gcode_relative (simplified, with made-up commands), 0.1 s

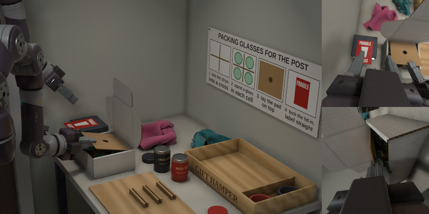R 436 99 100, 93 28 -25, -27 0 -96, 2. L 438 274 205, 65 -6 -75, -9 -100 1, 57. Base. Camera -139 -1389 838, 46 81 -36, 87 -49 1

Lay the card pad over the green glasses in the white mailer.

T1 G91 G1 X0.1 Y0.6 Z0.5 A0.2 B0.6 C0.0 S16.3
